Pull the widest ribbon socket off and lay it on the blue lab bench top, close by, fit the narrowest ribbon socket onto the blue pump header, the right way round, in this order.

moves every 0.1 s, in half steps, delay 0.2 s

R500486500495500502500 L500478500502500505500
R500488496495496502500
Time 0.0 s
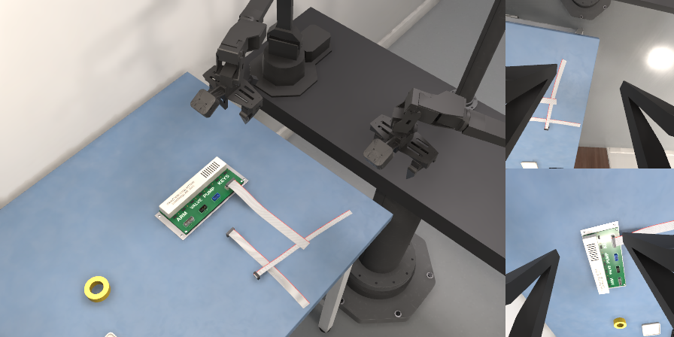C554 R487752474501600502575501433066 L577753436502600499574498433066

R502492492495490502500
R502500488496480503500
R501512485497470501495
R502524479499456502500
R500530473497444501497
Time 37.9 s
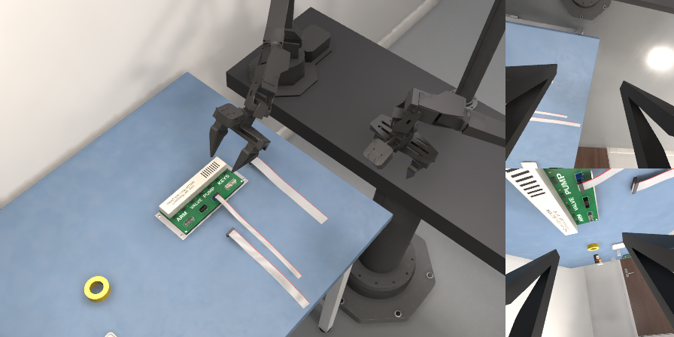C554 R479766449453569445576500435066 L577753436502600500574498433066

hold
hold
hold
hold
hold
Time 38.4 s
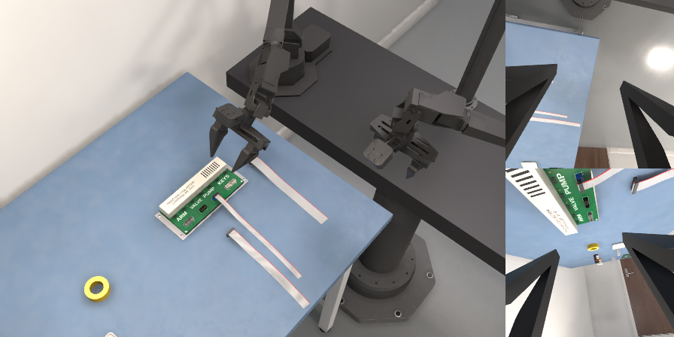C554 R479766449453569445576500435066 L577753436502600500574498433066

done
